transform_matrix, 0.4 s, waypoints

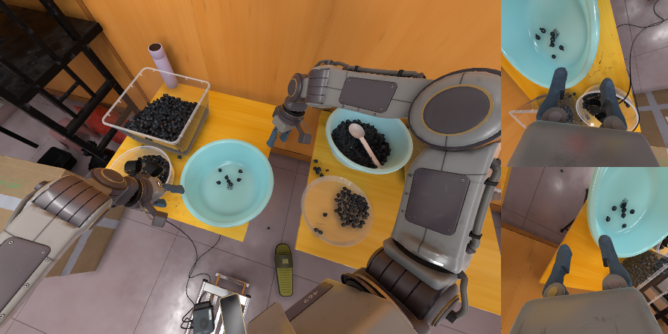R 434 -267 174, -3 29 -96, -5 96 29, 41. L 439 85 174, 0 -35 -94, 0 94 -35, 50. Base. Head -32 66. Camera 211 -31 665, 35 -21 -91, -52 -85 0
right matrix: -0.998 -0.048 -0.028 0.434 -0.054 0.955 0.291 -0.267 0.013 0.292 -0.956 0.174; gripper: 0.041
left matrix: -1.000 0.001 0.000 0.439 0.001 0.938 -0.345 0.085 0.000 -0.345 -0.938 0.174; gripper: 0.050
base: 0.000 0.000 0.000
head: -0.551 1.149

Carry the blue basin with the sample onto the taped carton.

right matrix: -1.000 0.002 -0.002 0.434 0.001 0.938 0.346 -0.228 0.003 0.346 -0.938 0.114; gripper: 0.050
left matrix: -1.000 0.002 0.004 0.435 0.001 0.941 -0.338 0.070 -0.004 -0.338 -0.941 0.114
